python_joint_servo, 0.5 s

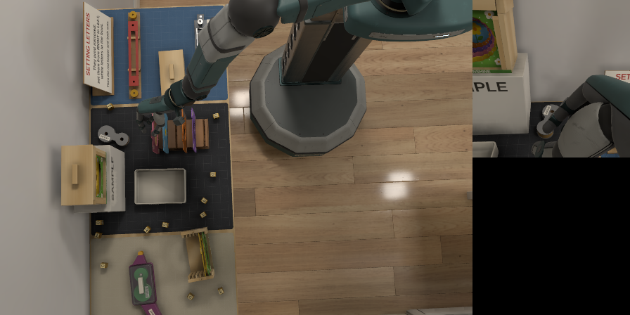R joints 72 80 83 -32 53, 293 -615 158, 57 -21 -79, -38 -93 -2, 6, tips 15 32 124, 15 62 126, 6 44 74. Torso joints 935. Base. Camera 529 -376 1398, -12 1 -99, 3 100 1
arm.servo_j([1.264, 1.388, 1.448, -0.563, 0.928])
arm.gripper.move(0.006)
arm.move_thumb(0.015, 0.032, 0.124)
arm.move_index(0.015, 0.062, 0.126)
arm.move_middle(0.006, 0.044, 0.074)
torso.move(0.935)
base.move(0.000, 0.000, 0.000)

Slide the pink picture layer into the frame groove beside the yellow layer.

arm.servo_j([1.261, 1.475, 1.365, -0.568, 0.931])
arm.gripper.move(0.000)
arm.move_thumb(0.015, 0.037, 0.124)
arm.move_index(0.017, 0.052, 0.125)
arm.move_middle(0.006, 0.044, 0.075)
